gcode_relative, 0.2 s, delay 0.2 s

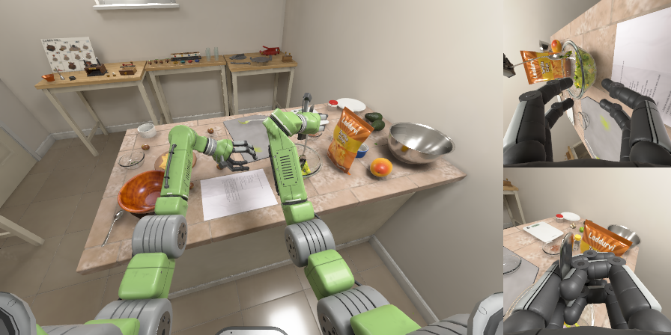R 723 -250 282, 64 -69 -32, -65 -72 26, 0, tips 21 26 116, 18 -12 77, -18 -15 81, -18 19 115. L 659 11 149, 18 -83 -53, -11 52 -85, 42, tips 19 29 147, 18 -29 147, -18 -29 147, -18 29 147. Base. Head 0 45. Camera 117 0 647, 71 0 -71, 0 -100 0

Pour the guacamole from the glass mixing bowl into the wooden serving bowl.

T2 G91 G1 X0.0 Y0.0 Z0.0 A0.0 B0.0 C0.0 S41.5
